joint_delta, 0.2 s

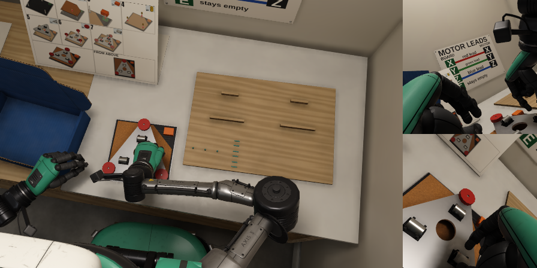R joints 69 39 -103 125 23 -83 95, 364 -49 68, 0 -4 -100, 100 4 0, 9, tips 15 29 124, 15 65 125, 7 43 74, -10 41 66, -21 39 60. L joints -43 56 -6 132 22 13 23, 316 120 134, 47 -61 -64, -62 29 -73, 6, tips 15 -36 124, 24 -57 126, 6 -57 125, -10 -40 66, -21 -39 60. Torso joints 365. Base. Camera 124 -239 1146, 30 4 -95, 12 -99 0

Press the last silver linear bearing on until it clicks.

R502510508503507506501495t500504500i500496500m500500500r500500500l500500500 L500500500500500500500501t500500500m500500500r501500500l500500500 B500500500
